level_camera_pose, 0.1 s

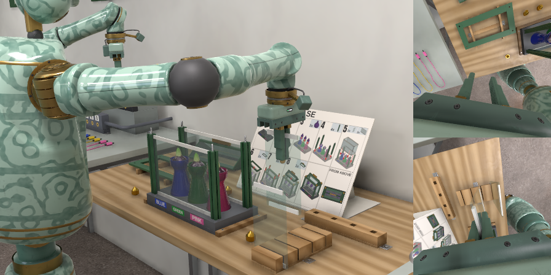R 156 344 1176, 0 100 0, -76 0 -65, 2. L -313 234 1829, 0 100 0, 14 0 -99, 34. Base. Camera 600, -1 24 97, 100 5 0
R539586544500600500424500435002 L422558707500600500514500401034 B500500500

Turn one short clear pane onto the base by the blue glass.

R537573547500600500427500432000
